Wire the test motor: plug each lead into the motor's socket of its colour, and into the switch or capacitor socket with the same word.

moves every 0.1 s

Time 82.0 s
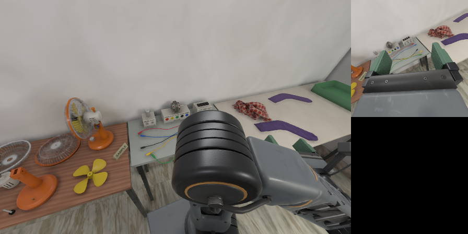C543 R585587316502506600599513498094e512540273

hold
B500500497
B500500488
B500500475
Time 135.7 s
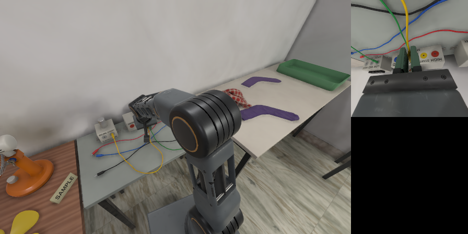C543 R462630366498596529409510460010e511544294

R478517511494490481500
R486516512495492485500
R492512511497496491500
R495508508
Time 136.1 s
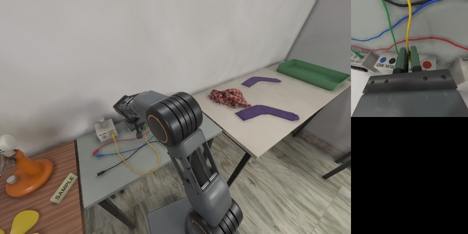C543 R455637371517596522419526448010e499552304

R498504504
R500501501501499500500
hold
R500499500500500500500
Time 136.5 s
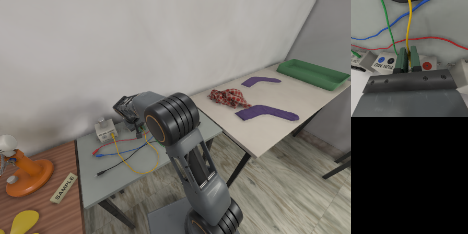C543 R454637372517596523419527447010e498552305

hold
hold
R500500500
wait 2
R498503503
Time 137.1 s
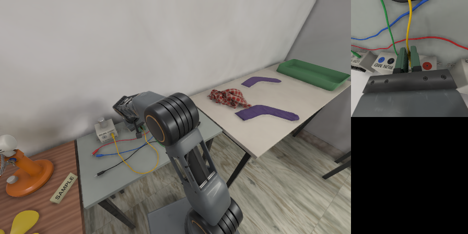C543 R454638372517596523419527448010e498553305

R497505506
R496504507
R496502507
R495501508
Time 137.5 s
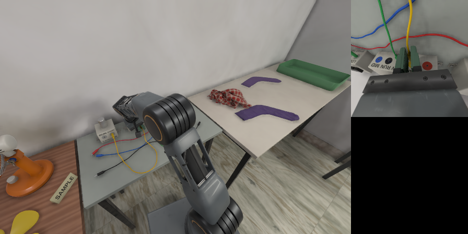C543 R453639374517596523419527448010e496555307

R495501508501500500500
R494501510502500501500
R494501512
R493501513502499502500
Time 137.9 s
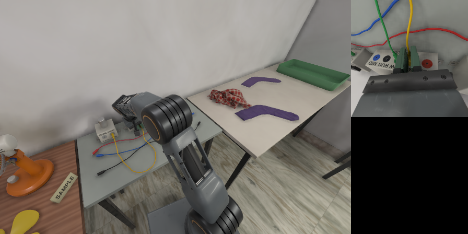C543 R451639377517596523419527448010e495557309

R492501515
R491501516504499502500
R493501513504499502500
R492502514
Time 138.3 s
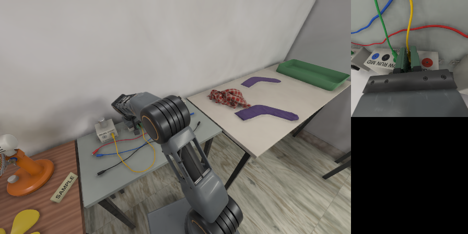C543 R450639379517596523419527447010e493558311

hold
hold
R495501509502500502500
R498501505501500502500
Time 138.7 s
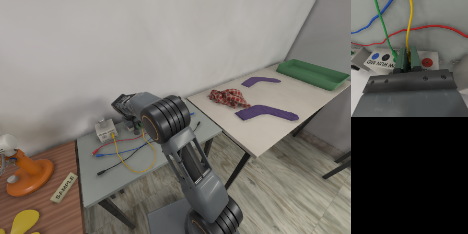C543 R450639378517596523419527447010e494558310

R499501502501500501500
R501500500
hold
R501500500500501500500
hold
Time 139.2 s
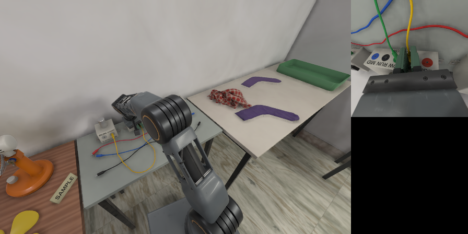C543 R451639377517596523419527447010e495557309

hold
R501500501500500500510
hold
R500500501
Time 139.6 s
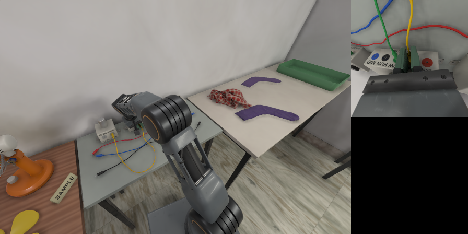C543 R451639377517596523419527447010e495557309

hold
hold
hold
hold
hold
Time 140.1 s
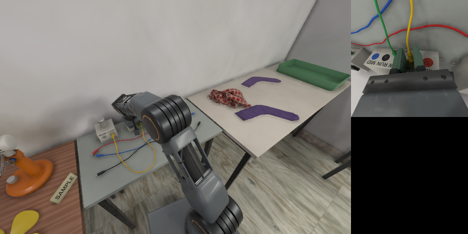C543 R451639378517596523419527448020e495557309

R500493496500500500504
R499487493
R497485492501496503500
R495488492501490507500
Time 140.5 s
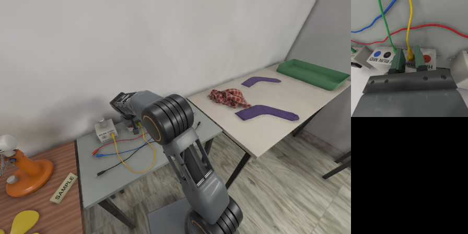C543 R450635375515596524420526446024e496555307

R493487489503482511500
R490484486505477514500
R488482483507473514500
R486483481509471512500
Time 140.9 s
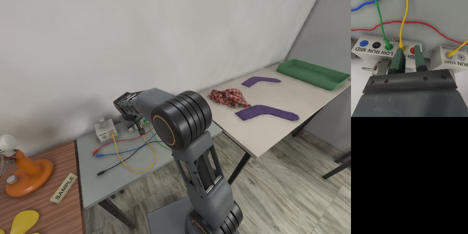C543 R446629370489594531436517425024e504547298

R482485480510470509500
R478486480511470505500
R474489481511470500500
R471493482511470496500
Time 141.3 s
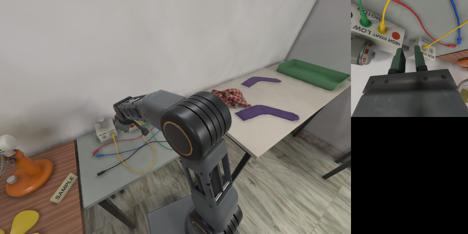C543 R437623362467588535472526408024e509543291

R468497484511469494500
R467499485510469492500
R468502484509470491500
R470505483509470490500
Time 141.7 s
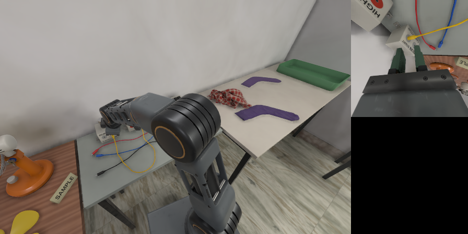C543 R424622355461586531517540410024e504545291

R472508483507470489500
R473510482504470487500
R474512481502470487500
R477512481500470489500
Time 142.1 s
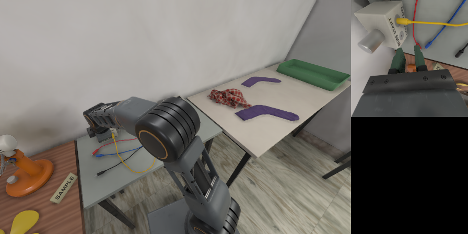C543 R413626347464591521560539430024e496549293

R481512482498473491500
R484511485497477494500
R488508489498484496500
R493505493499491498500
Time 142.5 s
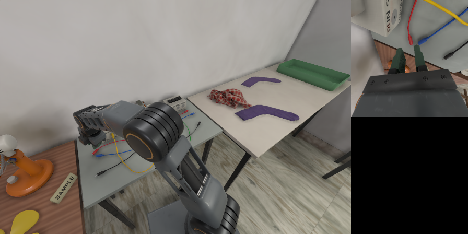C543 R406631341469595507583531453024e489554296

R497502496499496500500
hold
hold
R500500500500500500500
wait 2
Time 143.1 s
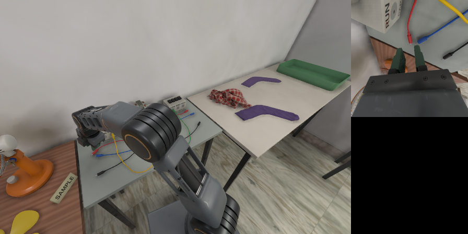C543 R405631340469595505585530456024e488554296

R498503502498500497500
R496507505497500494500
R494513508495500491500
R494516508493500488500
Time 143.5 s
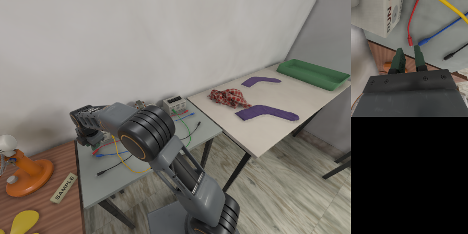C543 R403634341476597501587522455024e484559299

R495519507492500487500
R497520505493500488500
R499518502495500491500
R500516501497500495500
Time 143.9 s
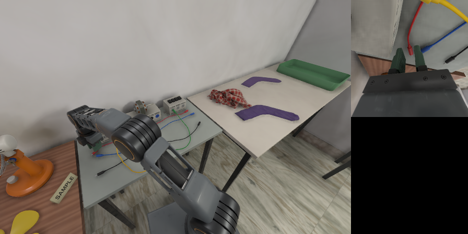C543 R402642343493599491589502454024e475570305

R500514500
R500512500
R500507500500500500500
hold
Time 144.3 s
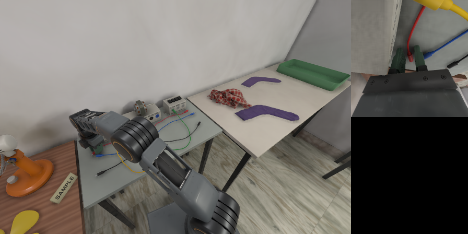C543 R402647343495599490589500454024e473573306

hold
hold
R500500500500500500476
hold
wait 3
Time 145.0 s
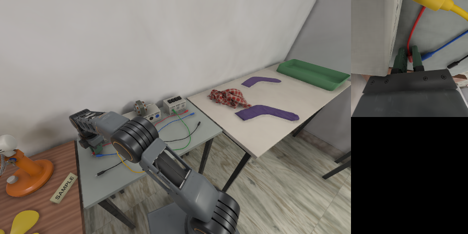C543 R402647343495599490589500454011e473573306

hold
hold
hold
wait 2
R504493498
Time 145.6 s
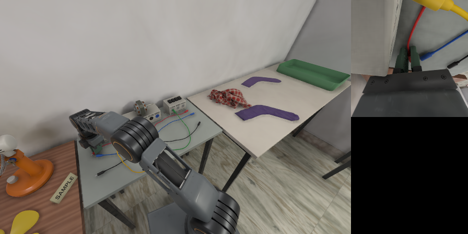C543 R402647343495599490589500454010e473573306

R506488497501502501500
R507485497504506504500
R505486498506511507500
R506483498509517512500
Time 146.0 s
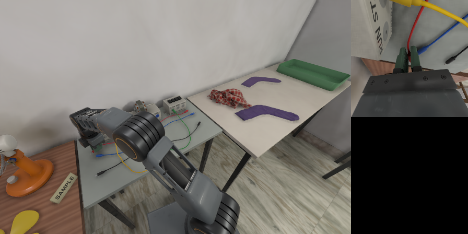C543 R404641342487599497583510445010e478565303

R509480499510522516500
R513477499509524518500
R516477500507525518500
R520479502504526517500
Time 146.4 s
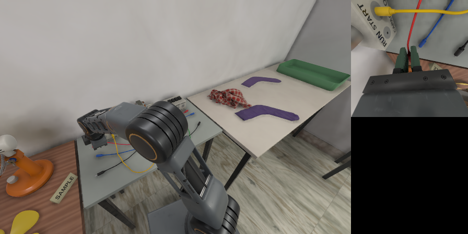C543 R410632342465592518553535423010e492551294

R523482505501526515500
R527487508497527513500
R531491510493529511500
R533495513491529509500
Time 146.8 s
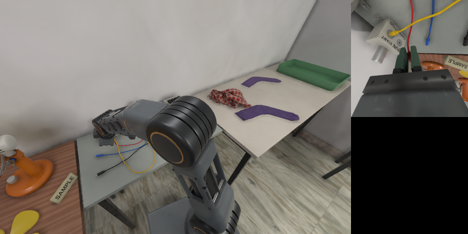C543 R422627346459586529510536407010e503545289

R534498515490529507500
R534501515489530506500
R533502515488530505500
R532504515486529503500
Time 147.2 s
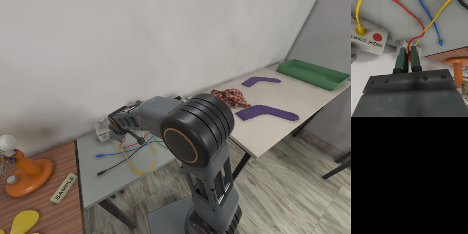C543 R436627352465588531467520408010e509542288

R531505516485528500500
R528507517484527496500
R523511518484526494500
R514514519485526493500
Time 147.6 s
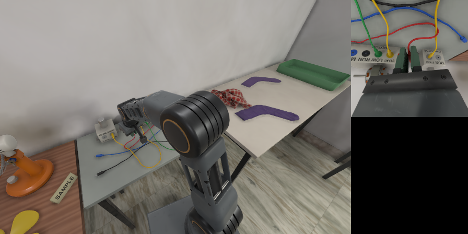C543 R447631359480596521434503425010e509544293

R507516518486525493500
R501515515488520493500
R499512511491515495500
R497509508496508497500
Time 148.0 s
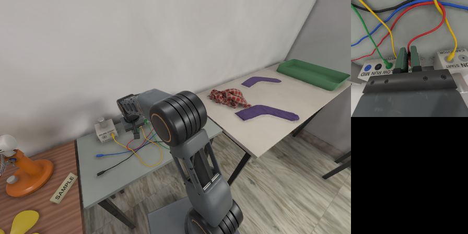C543 R447636365493599509416499445010e502550303

R496507506499503499500
hold
R499501501
hold
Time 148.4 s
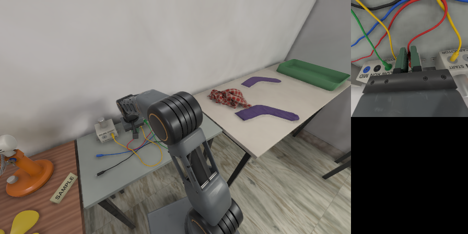C543 R446638366494599509416499446010e500552305

hold
hold
R498502503
R496504506
R496504507
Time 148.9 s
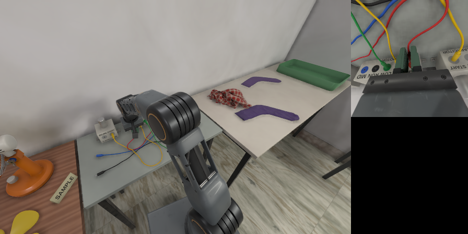C543 R445639368494599508416499446010e499553306

R496501507
R495500508
R495501509
R494500509501500501500
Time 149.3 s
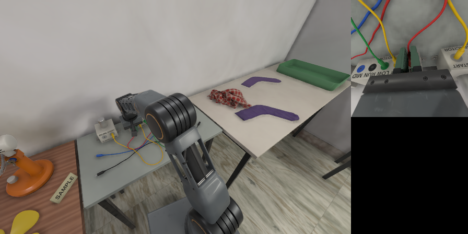C543 R443639371494600508416499446010e497555308

R493500511502500502500
R493500512503500502500
R491501514504500502500
R491501515
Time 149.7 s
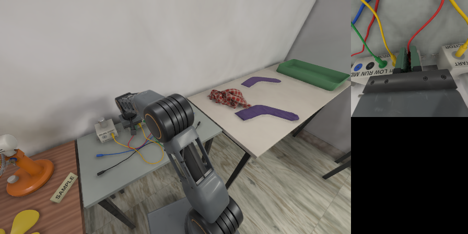C543 R442639373494599509416500446010e496556310

R492501513
R492501513504500503500
hold
hold
R495500509503500502500
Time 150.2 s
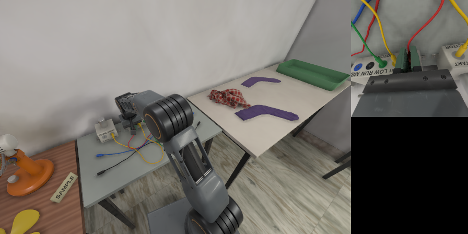C543 R442639373494600508416499446010e495557311

R497500505502500501500
R499500502501500501500
R501499500
R501499499
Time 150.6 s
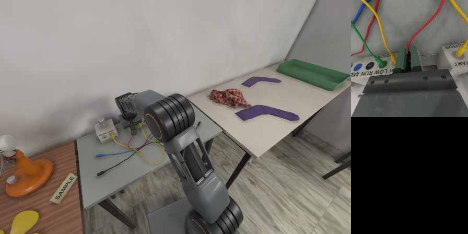C543 R442639372493599508416499445010e497556309

R501499500500501500500
hold
hold
R501499500500500500510
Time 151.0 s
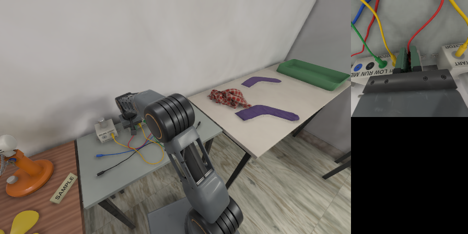C543 R442639372494599508416499446010e497556309

R500499501
hold
hold
hold
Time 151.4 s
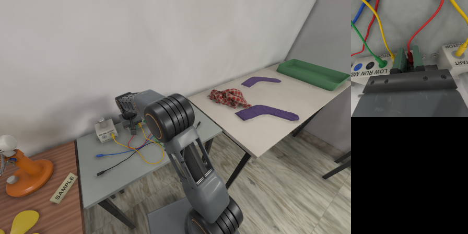C543 R442639372494599508416499446020e496556309

hold
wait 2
R503493498
R506486496501501500500
R510481497504504503503
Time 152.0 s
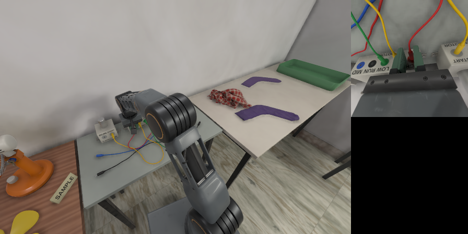C543 R443636372493599509416499446020e498554308

R514482500508508507500
R524479504512514512500
R533477508514518515500
R540479513514521516503
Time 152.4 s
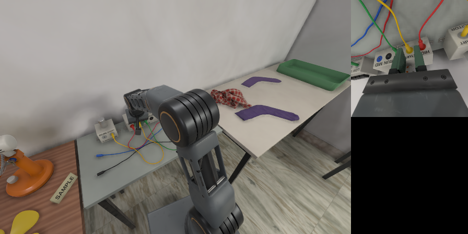C543 R453628373482595526408493462023e508546298

R543484519511522514500
R548489527507524511500
R551493534503526510500
R553497539501527509500
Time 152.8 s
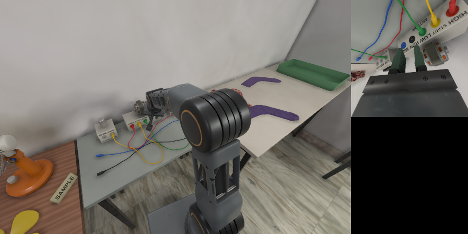C543 R472622384478587544403478494023e518542294

R554499541499528508500
R555502541497528507500
R556506540495528508500
R555511537494527510500
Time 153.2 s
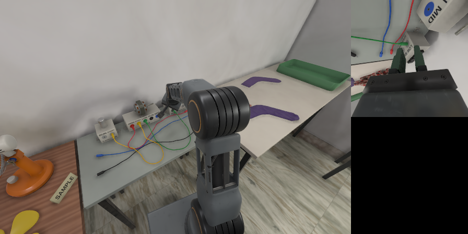C543 R495623401486587548412468534023e521545302

R553514533493526512500
R545515526494522513500
R534514519496516512500
R522510512499509508500
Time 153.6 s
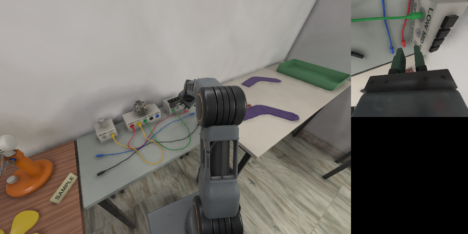C543 R513629412485588544434458562023e526550313

R512506507500505504500
R505503503
hold
R500499500500500500500
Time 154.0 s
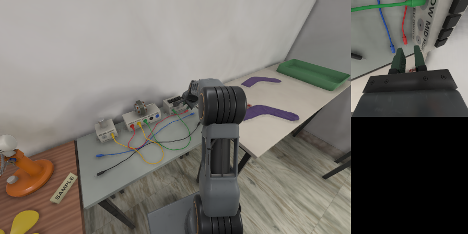C543 R517630414484588545438456565023e528551315

hold
hold
hold
R498504502497500500495
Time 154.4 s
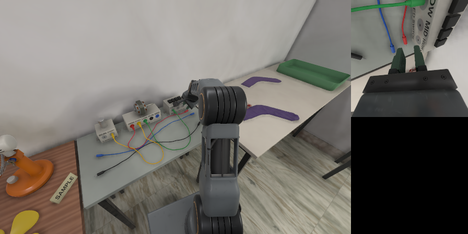C543 R517630414484588545438456565023e528551315

R497508505493500500500
R496515507489500499500
R496518508486500499500
R496520506485500499500
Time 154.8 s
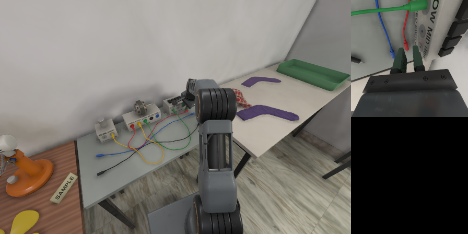C543 R515636417485595529438468572018e527557323

R497521503486500499500
R498519501490500499500
R499516501494500499500
R500513500
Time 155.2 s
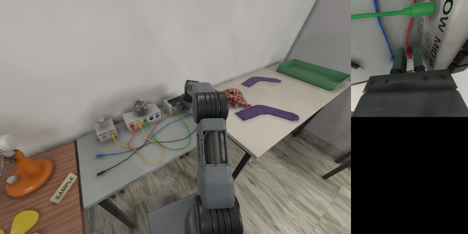C543 R514644418486598516437479575018e526565330

R500512500499500500500
R500508500
hold
hold
hold
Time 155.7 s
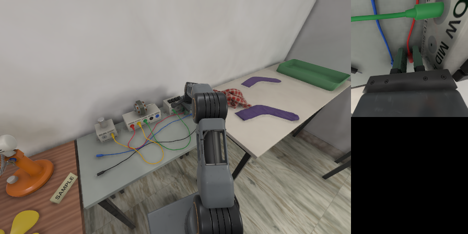C543 R514646418486598516437479575018e526566331

hold
R500499500500500500482
hold
R500500500
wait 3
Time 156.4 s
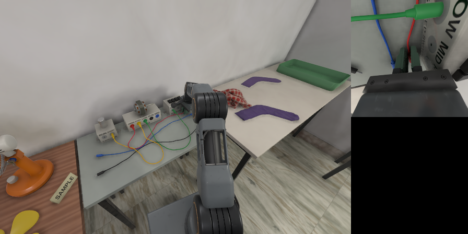C543 R514646418486598516437479575010e526566331

hold
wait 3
R502494497
R504488494501499500500
R504486495506495498500
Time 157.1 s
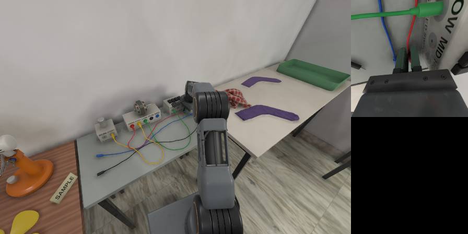C543 R515643416486597517436478574010e526564330

R503489497511491494500
R504488498516485490500
R505484497520481488500
R506482495520479486500
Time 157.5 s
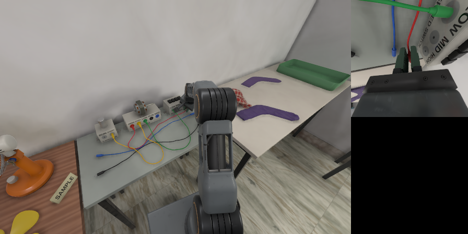C543 R517638415493592539418472551010e526556321

R506480493518477485500
R507480492512475484500
R508479490507474483500
R509482488503475483500
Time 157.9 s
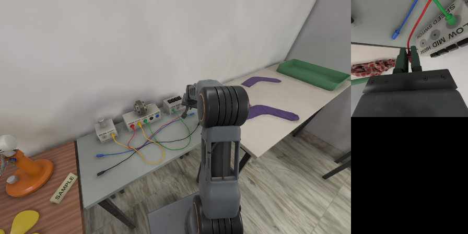C543 R520629411497585552402488514010e526549311

R508487488500477485500
R506498492496479487500
R503507496492481489500
R499513501486481491500
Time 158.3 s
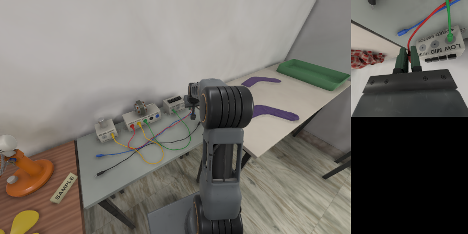C543 R522629408497589545402505483010e527548309

R495515505480479491500
R494515507476478493500
R494513505476480494500
R496509503479484496500
